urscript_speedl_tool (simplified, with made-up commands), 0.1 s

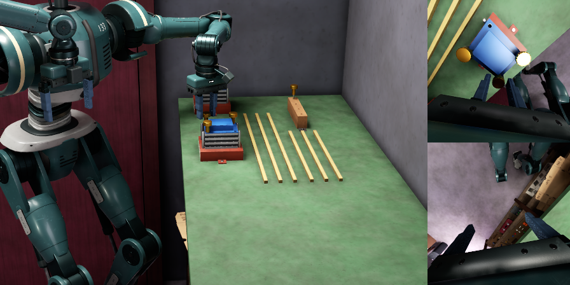R -349 572 1539, 0 100 0, 65 0 76, 110. L -20 709 1880, -2 100 2, -83 0 -55, 34. Base. Camera 1623, 0 39 92, 100 0 0

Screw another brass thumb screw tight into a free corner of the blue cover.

right: speedl(in_tool([0.000, 0.000, 0.000, 0.00, 0.00, 0.00]), a=5)
right: rq_move(0)
left: speedl(in_tool([0.000, 0.003, -0.003, 0.05, 0.06, -2.18]), a=5)
left: rq_move(175)
set_base([0.000, 0.000, 0.00])
